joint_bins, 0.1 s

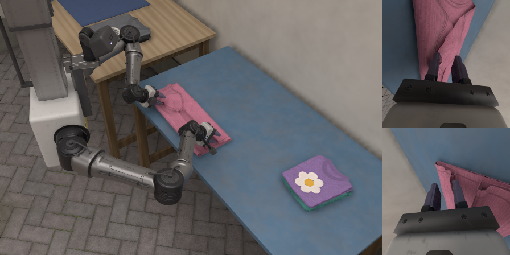R joints 86 39 -97 106 39 -53 -24, 624 -112 47, 72 27 -64, -60 -23 -77, 28. L joints 93 40 -113 141 30 -106 32, 440 192 48, 77 29 -58, 54 20 82, 28. Torso joints 154. Camera 207 -1261 1347, 18 67 -71, 97 -25 1

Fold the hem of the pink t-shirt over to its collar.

131 128 127 128 135 126 125 76 129 128 130 129 133 128 128 76 128
